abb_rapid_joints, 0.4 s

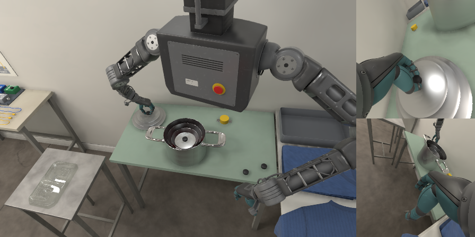R joints -25 67 -115 113 -82 -60 83, -241 -245 213, -7 -15 -99, 46 87 -17, 79, tips 15 0 124, 21 93 125, 4 94 126, -12 94 122. L joints -24 53 -11 52 -51 55 52, 185 569 56, 0 -1 -100, -54 84 -1, 23, tips 15 -28 124, 24 -66 125, 5 -67 124, -10 -42 56. Torso joints 622. Base. Camera -692 -292 1171, 58 40 -71, 47 -87 -11
T_ROB_R: MoveAbsJ [-24.7,66.6,-114.6,112.8,-82.3,-60.1,82.8], vmax, fine, tool0;
T_ROB_R: g_MoveTo 78.9;
T_ROB_R: Set_thumb [15.0,-0.2,124.3];
T_ROB_R: Set_index [20.6,93.3,125.5];
T_ROB_R: Set_middle [4.4,94.1,125.6];
T_ROB_R: Set_ring [-12.5,94.3,122.0];
T_ROB_L: MoveAbsJ [-24.3,53.1,-11.2,52.2,-51.3,55.5,51.6], vmax, fine, tool0;
T_ROB_L: g_MoveTo 23.1;
T_ROB_L: Set_thumb [15.3,-28.3,123.8];
T_ROB_L: Set_index [23.6,-65.6,124.6];
T_ROB_L: Set_middle [5.4,-67.1,124.3];
T_ROB_L: Set_ring [-9.8,-42.3,56.3];
Set_torso [622.2];
Set_base [0.0,0.0,0.0];

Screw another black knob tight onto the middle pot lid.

T_ROB_R: MoveAbsJ [-24.7,66.8,-114.6,112.9,-82.3,-60.1,82.8], vmax, fine, tool0;
T_ROB_R: g_MoveTo 78.6;
T_ROB_R: Set_index [20.6,93.1,125.4];
T_ROB_R: Set_middle [4.3,94.2,125.6];
T_ROB_R: Set_ring [-12.4,94.5,122.0];
T_ROB_L: MoveAbsJ [1.7,52.8,-33.9,39.7,-77.6,77.7,20.1], vmax, fine, tool0;
T_ROB_L: g_MoveTo 8.4;
T_ROB_L: Set_thumb [16.3,-54.3,114.8];
T_ROB_L: Set_index [21.9,-52.9,120.9];
T_ROB_L: Set_middle [5.4,-54.4,119.7];
T_ROB_L: Set_ring [-9.8,-43.3,55.3];
